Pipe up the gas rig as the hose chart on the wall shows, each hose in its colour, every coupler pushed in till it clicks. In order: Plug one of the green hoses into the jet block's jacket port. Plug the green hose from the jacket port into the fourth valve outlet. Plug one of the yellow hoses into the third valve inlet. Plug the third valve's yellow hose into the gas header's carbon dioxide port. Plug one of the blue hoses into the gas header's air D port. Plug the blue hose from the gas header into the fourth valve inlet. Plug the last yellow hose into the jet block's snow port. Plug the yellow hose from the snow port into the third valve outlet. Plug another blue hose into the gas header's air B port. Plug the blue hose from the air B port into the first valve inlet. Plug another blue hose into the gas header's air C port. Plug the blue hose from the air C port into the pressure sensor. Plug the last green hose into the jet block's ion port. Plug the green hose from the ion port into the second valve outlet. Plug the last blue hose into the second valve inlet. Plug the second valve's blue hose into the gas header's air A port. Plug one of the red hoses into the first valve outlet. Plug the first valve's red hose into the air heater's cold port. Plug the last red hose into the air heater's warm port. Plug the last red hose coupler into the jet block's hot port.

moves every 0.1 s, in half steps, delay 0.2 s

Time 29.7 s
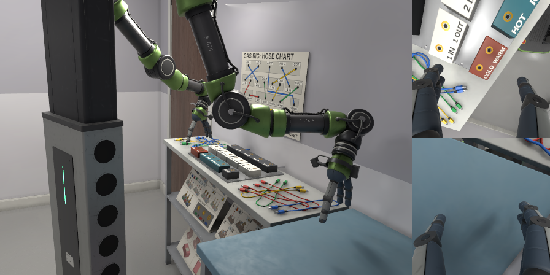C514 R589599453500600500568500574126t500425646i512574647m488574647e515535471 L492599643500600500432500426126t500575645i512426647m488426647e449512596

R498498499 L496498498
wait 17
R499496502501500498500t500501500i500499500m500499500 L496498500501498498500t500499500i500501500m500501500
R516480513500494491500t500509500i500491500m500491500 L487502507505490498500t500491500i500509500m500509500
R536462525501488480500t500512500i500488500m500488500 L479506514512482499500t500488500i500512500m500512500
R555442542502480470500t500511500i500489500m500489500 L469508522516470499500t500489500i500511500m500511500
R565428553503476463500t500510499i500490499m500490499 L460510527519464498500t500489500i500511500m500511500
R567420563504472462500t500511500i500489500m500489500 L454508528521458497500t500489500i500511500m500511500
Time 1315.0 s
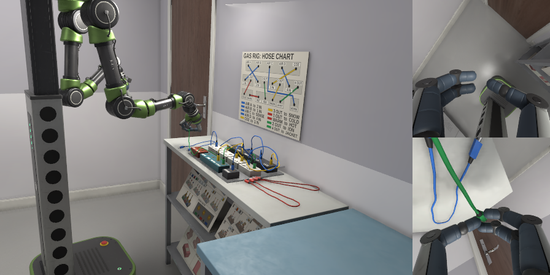C514 R477598684479574564407465510000t500491628i512512631m488500629e406556596 L372570740491594533587524457016t500517630i512484631m488484630e323556664

R505400485511500501500t500505497
R505398485511500501500t500502499i500494497m500499500
R505398485511500501500
R507398486511500501500
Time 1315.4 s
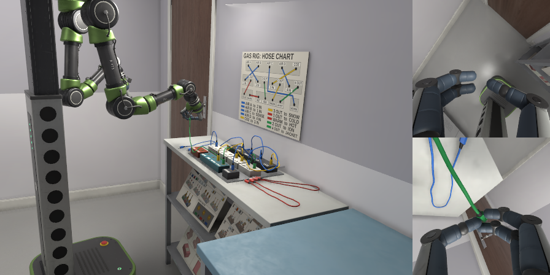C514 R478582682478570568407463508000t500492627i512512631m488500629e406556595 L372570740491594533587524457016t500517630i512484631m488484630e323556664

R508398488511500501500t500503499
R507398490509500500500t500504498i500493496m500498499
R505398489509500500500t500506497i500492496m500498498
R505398491509500500500
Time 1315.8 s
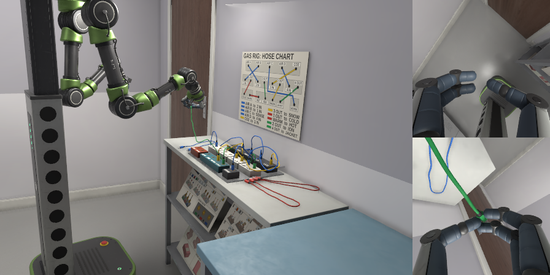C514 R480565680478565573408462506000t500491627i512512632m488500629e409555596 L372570740491594533587524457016t500517630i512484631m488484630e323556664

R504398493509500500500t500503499i500494497m500499500
R504398493509500500500
R503398495511500501500
R501398498511498501500m500499499
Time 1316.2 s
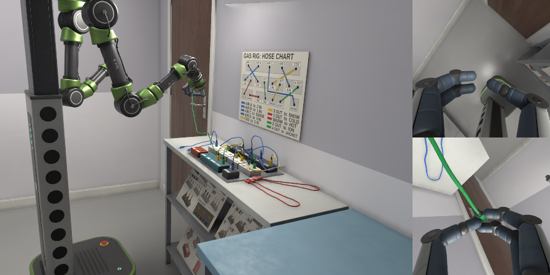C514 R481548679479561576408462505000t500492627i512512632m488500629e415553599 L372570740491594533587524457016t500517630i512484631m488484630e323556664

R500398500509498500500t500504498i500493496
R499398502509498500500t500505497i500492496m500498498
R498398504510498498500t500503498i500494496m500499499
R499398506510498498500i500494497
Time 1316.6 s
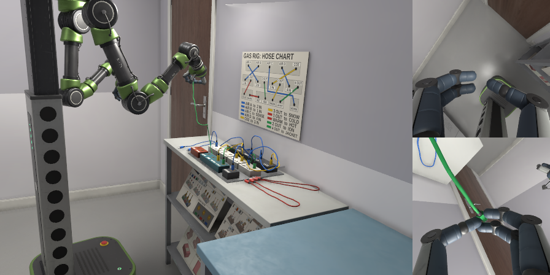C514 R481530679478557579408462502000t500491628i512512632m488500629e424550603 L372570740491594533587524457016t500517630i512484631m488484630e323556664

R497398510509498500500
R495398513509498500500
R494398517509498500500
R491400522509498500500
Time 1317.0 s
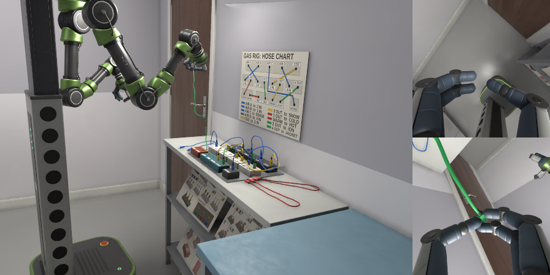C514 R482513680478553582407462499000t500492627i512512632m488500629e433544608 L372570740491594533587524457016t500517630i512484631m488484630e323556664

R489404530507498499500
R486408540507498499500t500504498i500493496m500498499
R481416551t500503498m500499499
R477426562t500504498i500492496m500498499
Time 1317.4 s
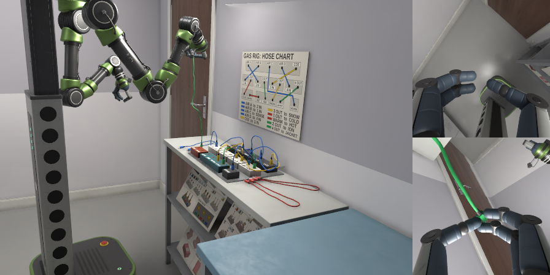C514 R480497685477549584407462497000t500491627i512512632m488500629e441537616 L372570740491594533587524457016t500517630i512484631m488484630e323556664

R473438574t500505497i500492495m500497498
R469452583m500497499
R466464588
R464476589
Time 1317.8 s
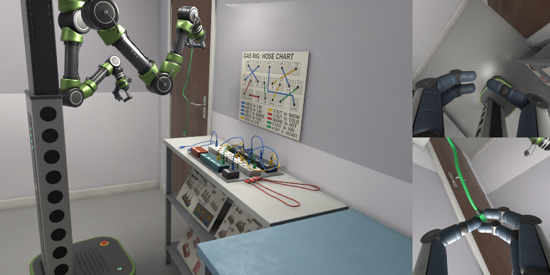C514 R478486693477548585407463496000t500491627i512512632m488499629e444531623 L372570740491594533587524457016t500517630i512484631m488484630e323556664

R462486588
R466496575498502499500
R473500558
R483502534
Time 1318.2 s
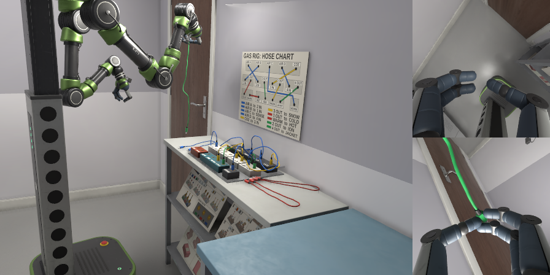C514 R472482710477548585407463496000t500491627i512512632m488499629e441525636 L372570740491594533587524457016t500517630i512484631m488484630e323556664

R490500515
hold
hold
hold
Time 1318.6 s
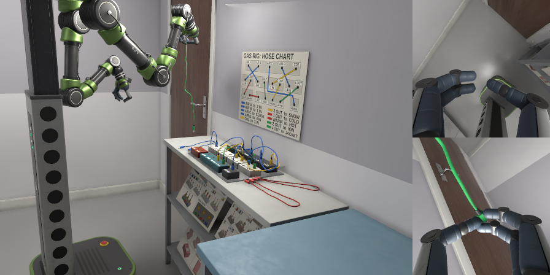C514 R469482716477549584407463497000t500491627i512512632m488499629e439524638 L372570740491594533587524457016t500517630i512484631m488484630e323556664

hold
hold
hold
hold
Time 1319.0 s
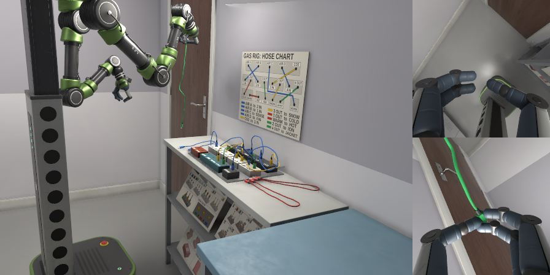C514 R469482716478548585407463497000t500491627i512512632m488499629e439524638 L372570740491594533587524457016t500517630i512484631m488484630e323556664

hold
hold
hold
R497498496
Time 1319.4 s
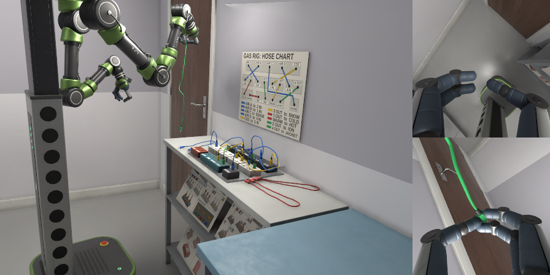C514 R469482717478548585407463497000t500491627i512512632m488499629e439524638 L372570740491594533587524457016t500517630i512484631m488484630e323556664

hold
hold
hold
hold
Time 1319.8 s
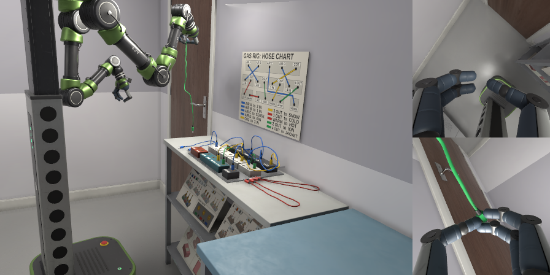C514 R469482716478548585407463497000t500491627i512512632m488499629e438524638 L372570740491594533587524457016t500517630i512484631m488484630e323556664

hold
hold
hold
hold
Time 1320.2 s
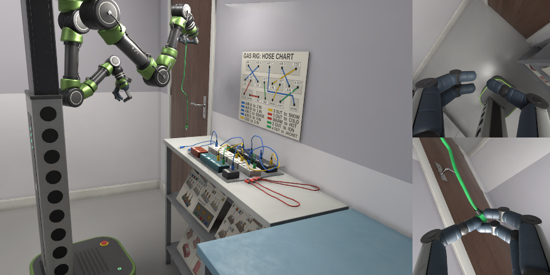C514 R469482716478548585407463497000t500491627i512512632m488499629e438524638 L372570740491594533587524457016t500517630i512484631m488484630e323556664

hold
hold
hold
hold
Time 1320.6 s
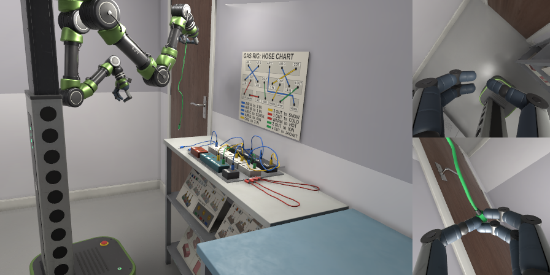C514 R469482716478548585407463497000t500491627i512512632m488499629e438524638 L372570740491594533587524457016t500517630i512484631m488484630e323556664

hold
hold
hold
hold
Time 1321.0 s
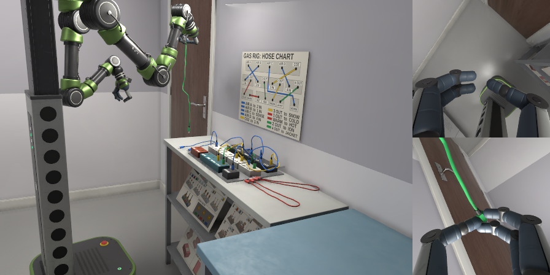C514 R469482716478548585407463497000t500491627i512512632m488499629e438524638 L372570740491594533587524457016t500517630i512484631m488484630e323556664

hold
hold
hold
hold
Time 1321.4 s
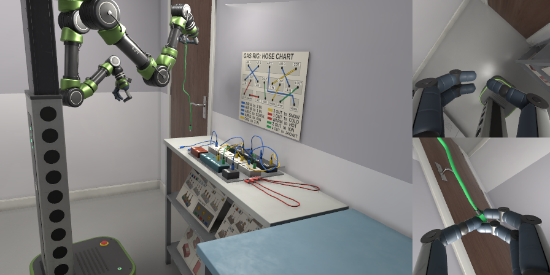C514 R469482716478548585407463497000t500491627i512512632m488499629e438524638 L372570740491594533587524457016t500517630i512484631m488484630e323556664

hold
hold
hold
hold
